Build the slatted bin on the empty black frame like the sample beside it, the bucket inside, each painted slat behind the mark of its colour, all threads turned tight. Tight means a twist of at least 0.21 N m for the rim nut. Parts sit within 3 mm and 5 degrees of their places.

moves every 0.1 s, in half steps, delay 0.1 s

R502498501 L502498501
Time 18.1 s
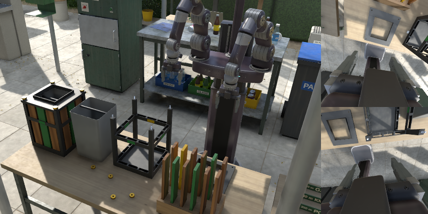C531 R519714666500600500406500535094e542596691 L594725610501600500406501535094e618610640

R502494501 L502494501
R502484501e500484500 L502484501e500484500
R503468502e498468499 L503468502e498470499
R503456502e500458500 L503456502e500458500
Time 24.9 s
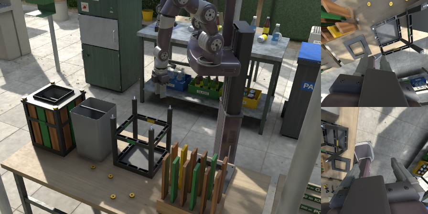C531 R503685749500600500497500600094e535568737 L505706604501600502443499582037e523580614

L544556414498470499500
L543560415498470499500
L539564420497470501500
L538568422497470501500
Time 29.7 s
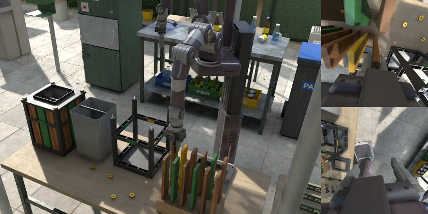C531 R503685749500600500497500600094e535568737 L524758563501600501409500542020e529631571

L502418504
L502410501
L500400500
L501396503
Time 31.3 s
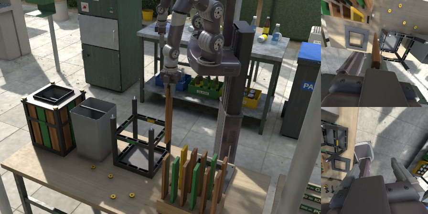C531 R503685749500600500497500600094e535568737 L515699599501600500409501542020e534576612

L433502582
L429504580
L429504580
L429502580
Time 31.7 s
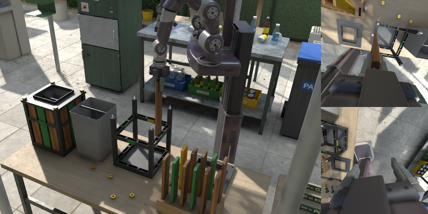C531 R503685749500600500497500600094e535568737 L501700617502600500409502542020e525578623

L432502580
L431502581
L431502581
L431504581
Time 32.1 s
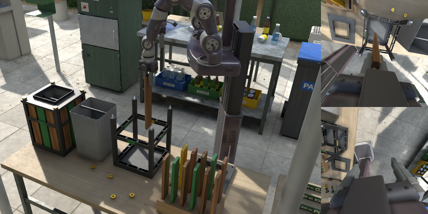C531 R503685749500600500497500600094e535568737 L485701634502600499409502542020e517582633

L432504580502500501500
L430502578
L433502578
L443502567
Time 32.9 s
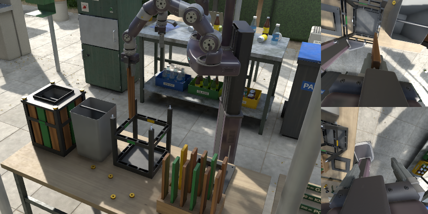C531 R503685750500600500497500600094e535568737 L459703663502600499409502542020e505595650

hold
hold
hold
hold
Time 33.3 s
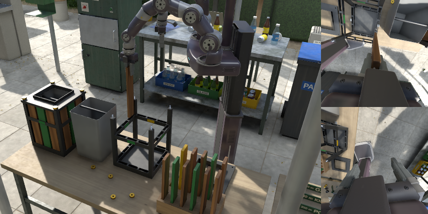C531 R503685749500600500497500600094e535568737 L458703664501600500409501542020e505596651

hold
L502498497
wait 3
L504504498
L504514498
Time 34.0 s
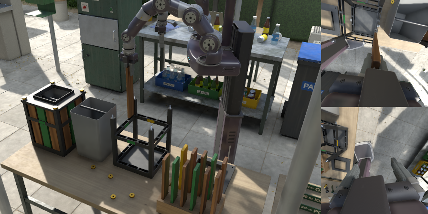C531 R503685749500600500497500600094e535568737 L458704664501600500409501542020e505596651

L502524497
L502532497
L501544498
L503558499
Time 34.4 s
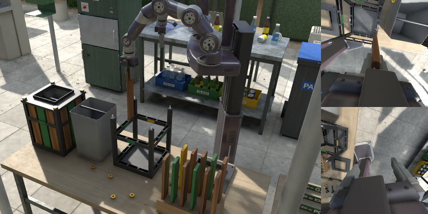C531 R503685749500600500497500600094e535568737 L458710664501600500409501542021e503599651

L503578499
L504596498
L504604498
L502604497
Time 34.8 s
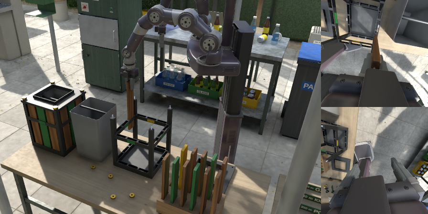C531 R503685749500600500497500600094e535568737 L458729664501600500409501542021e498612653

L503598499
L503588499
L504570498
L504552498
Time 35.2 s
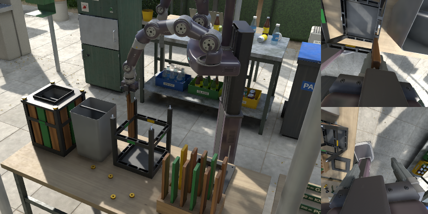C531 R503685749500600500497500600094e536568737 L459750664501600500409501542021e493631654

L504538498
L503534499
L503532499
L502532497
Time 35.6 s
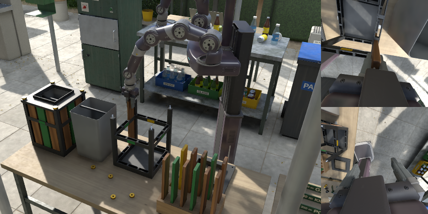C531 R503685749500600500497500600094e536568737 L459760664501600500409501542021e493641654

L502528497
L504520498
L504510498
hold
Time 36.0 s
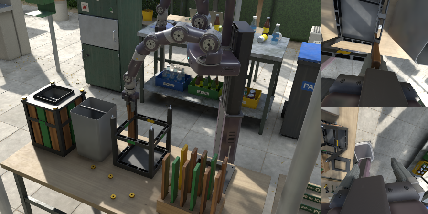C531 R503685749500600500497500600094e535568737 L459765664501600500409501542021e493648654

hold
hold
L504502498500500500517
hold
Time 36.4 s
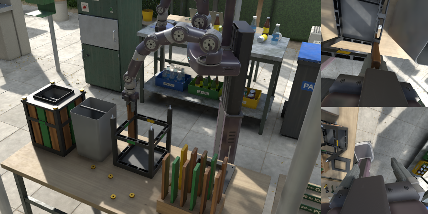C531 R503685749500600500497500600094e535568737 L459765664501600500409501542022e493648654

hold
hold
L501494498
L501484498
L503468499
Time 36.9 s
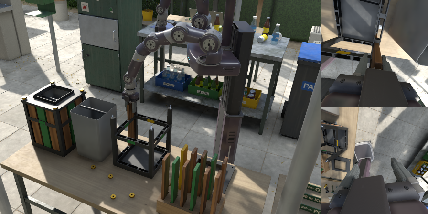C531 R503685749500600500497500600094e535568737 L459766664501600500409501542038e493648654

L503442499
L501420498
L509408490500500500500
L517406478
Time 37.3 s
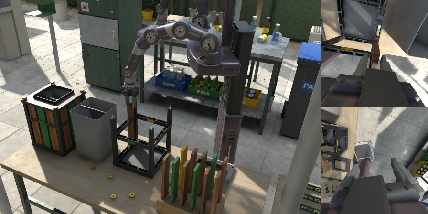C531 R503685749500600500497500600094e535568737 L459754664500600500409500542038e493636654

L532426459500500500500
L543446440
L554468423
L563486414
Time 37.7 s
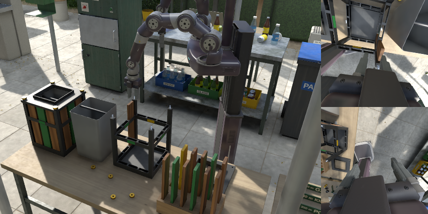C531 R503685750500600500497500600094e535568737 L465738656499600501409499542038e496618649

L565496411
L566498409
L566500409
L568500410498500499500
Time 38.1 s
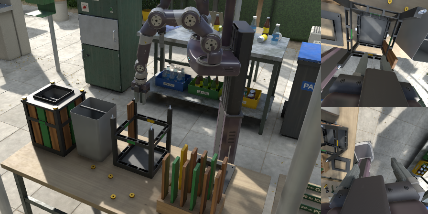C531 R503685749500600500497500600094e535568737 L478736637500600501409499542038e499612636

L568498410
L568498410
L568500410
Re498500499 L569500412e546500425
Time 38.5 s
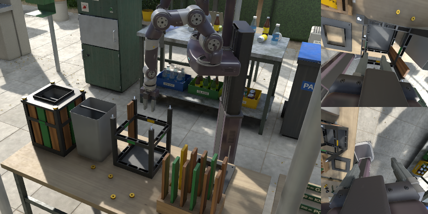C531 R503685749500600500497500600094e535568737 L491736619500600501409500542038e504609621

Re497500501 L569500412e552500426
L570500414e549498424
Re500502500 L570500414e547500426
L569500412e547498426
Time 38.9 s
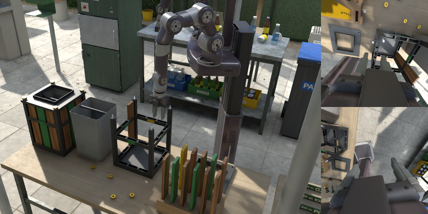C531 R503685749500600500497500600094e535568737 L505736600500600501409499542038e516609605

L570500414498500499500e547500426
Re500502500 L570502414e549502431
L571500413e552502434
Re499500502 L568500413e555506440
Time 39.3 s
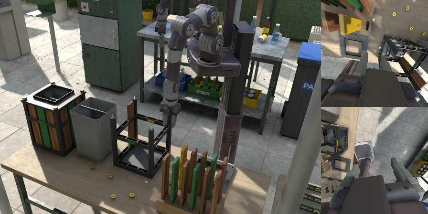C531 R503685749500600500497500600094e535568737 L518735581500600502409499542038e529610591

L565506418
L561514423
L547534440
L533554457
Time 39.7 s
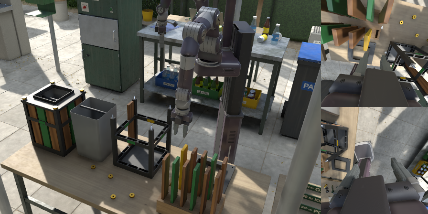C531 R503685749500600500497500600094e535568737 L532737563499600502409499542038e540612579

L518572476
L508582491
L503580499
L502568501
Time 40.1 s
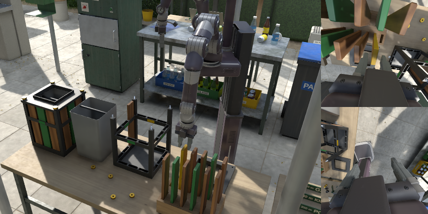C531 R503685749500600500497500600094e535568737 L536752557500600502409499542038e543627572

L503550502
L503530502
L502512501
hold
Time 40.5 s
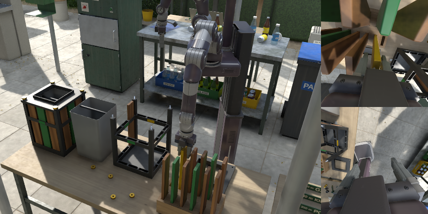C531 R503685749500600500497500600094e535568737 L536764557500600502409499542038e542638571

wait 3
L501498503
L499498504
hold
hold
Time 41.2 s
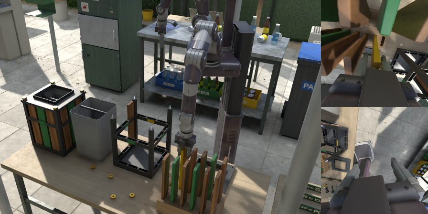C531 R503685749500600500497500600094e535568737 L536764557500600501409500542038e542638571

hold
L502498501500500500463
hold
hold
hold
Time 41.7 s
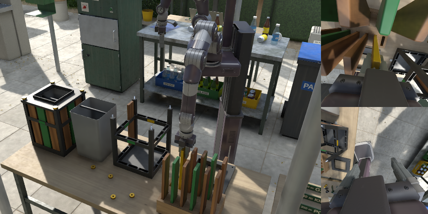C531 R503685749500600500497500600094e535568737 L536764557500600501409500542020e542638571

L501492503
L501480503
L502460501
L502438501
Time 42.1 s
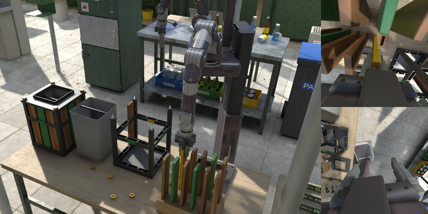C531 R503685749500600500497500600094e535568737 L536762557500600501409500542020e542636571

L502422501
L501416503500502500500
L501412503500510500500
L500402500500520500500
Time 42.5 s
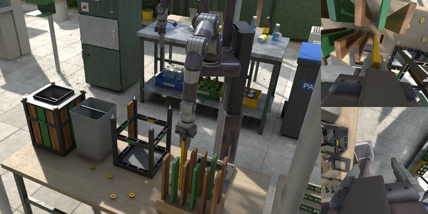C531 R503685749500600500497500600094e535568737 L536747557500600501410500543020e543622574

L498396503500528500500
L497396508500532500500
L493396517500534500500
L487404530500536500500
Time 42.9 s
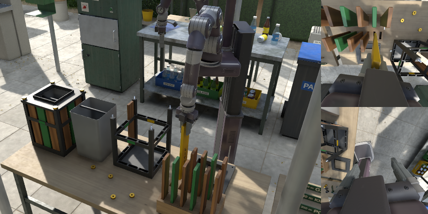C531 R503685749500600500497500600094e535568737 L536726558500600501419500559020e545603581

L481414543500538500500
L475426555500538500500
L470438566500538500500
L465452578500536500500
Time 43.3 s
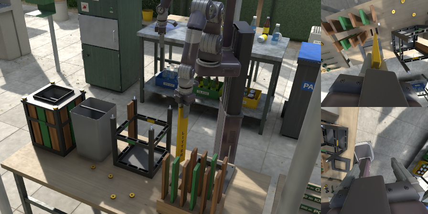C531 R503685749500600500497500600094e535568737 L532707566501600500439500579020e546587594

L460466589500536500500
L456480594502536501500
L457490596502534501500e476484546
L456496598502530501500e473488544
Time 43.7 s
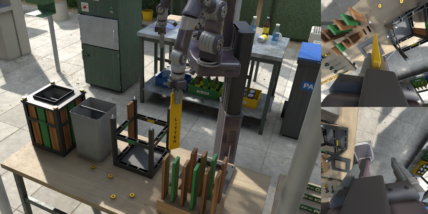C531 R503685749500600500497500600094e535568737 L523699585501600499462501592020e544580608

Re497498501 L457500599502530501500e469492542
Re504502498 L459502600503530499500e464494543
L462502600503530499500e466500547
L462504600502530501500e471504550
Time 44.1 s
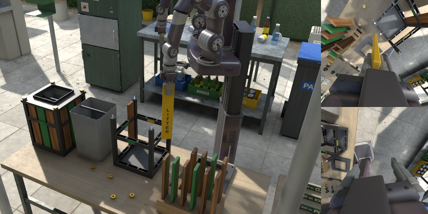C531 R503685749500600500497500600094e535568737 L514700606501600499484501599020e537578618

L461504601502530501500
L462504600502530501500
L462504600502530501500
L463504601502530501500
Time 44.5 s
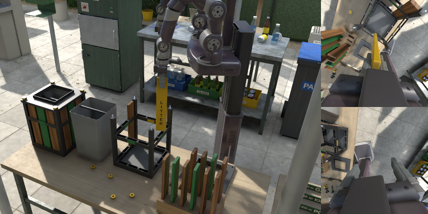C531 R503685749500600500497500600094e535568737 L505701627501600499506501600020e531579630

L463504601503530499500
L462504600503530499500
L466502590502528501500
L472502578502524501500
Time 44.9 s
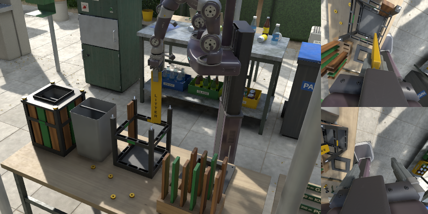C531 R503685749500600500497500600094e535568737 L497702649502600499528501596020e526582642

L479500560502518501500
L486500539502512501500
L494498520502506501500
hold
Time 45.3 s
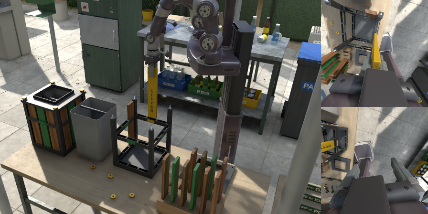C531 R503685750500600500497500600094e535568737 L492703662501600499541500591020e523585650

hold
L501498498
hold
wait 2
L505498496
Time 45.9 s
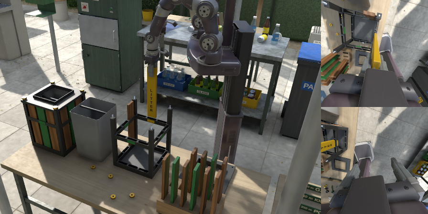C531 R503685749500600500497500600094e535568738 L491703663501600499542500591020e523585650

hold
hold
hold
L501504498
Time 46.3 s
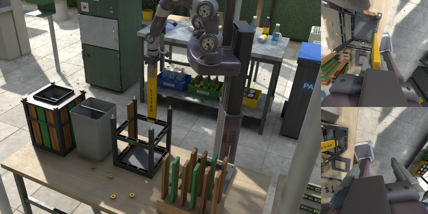C531 R503685749500600500497500600094e535568738 L491703663501600499542500591020e523585650

L498514499
L500524500
L503532499
L506542499
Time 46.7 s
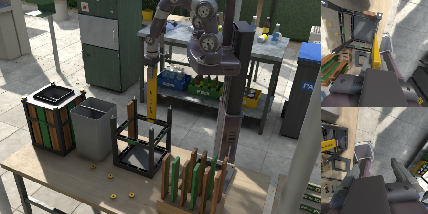C531 R503685749500600500497500600094e535568737 L491707663501600499542500591020e521588651

L506556499
L504578498
L504596498
L502602497
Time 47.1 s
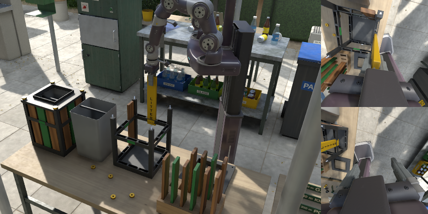C531 R503685749500600500497500600094e535568737 L491720663501600499542500591020e514598653

L503602499
L504598498
L504590498
L503568499
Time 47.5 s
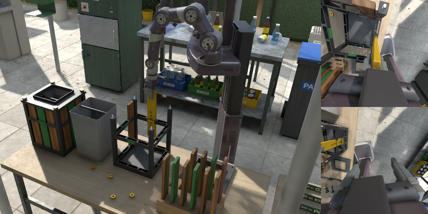C531 R503685749500600500497500600094e535568737 L491743663502600499542500591020e506618657

L503550499
L504538498
L501534498
L501532498
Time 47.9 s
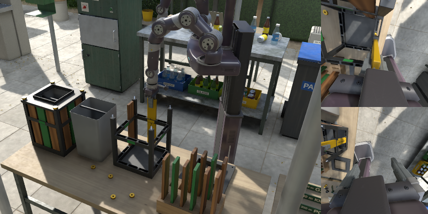C531 R503685749500600500497500600094e535568737 L492756663501600499542500591020e504630658

L501530498
L503526499
L503522499
L501510498
